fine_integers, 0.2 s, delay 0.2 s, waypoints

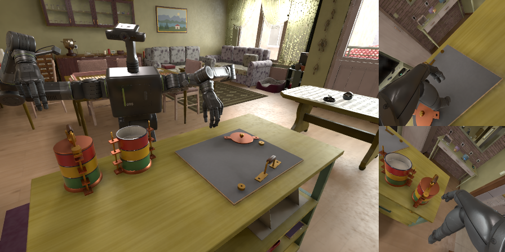R 368 -354 275, 0 0 -100, 97 25 0, 96, tips 15 -12 123, 24 105 124, 6 106 125, -10 40 66, -22 39 60. L 454 289 140, 0 0 -100, -100 -8 0, 46, tips 15 -16 124, 24 -77 125, 6 -78 125, -10 -40 66, -22 -39 60. Base. Camera 1186 -70 508, -85 30 -43, 33 94 1
36838,-35362,27520,19243,24818,-6,9600,1507,-1230,12298,2401,10535,12436,612,10631,12533,-972,3971,6638,-2156,3873,5997,45389,28879,14020,23037,-21306,29,4637,1488,-1612,12420,2372,-7743,12520,605,-7756,12509,-979,-3994,6560,-2174,-3877,5991,0,0,0

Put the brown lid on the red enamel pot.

36825,-35338,27530,19276,24924,79,9600,1492,-1201,12307,2311,10564,12424,595,10632,12533,-972,3972,6692,-2129,3886,6031,44266,43793,9378,21715,-22714,-46,4656,1504,-1588,12428,2368,-7723,12610,582,-7784,12563,-983,-4005,6573,-2116,-3877,5989,-9,35,3
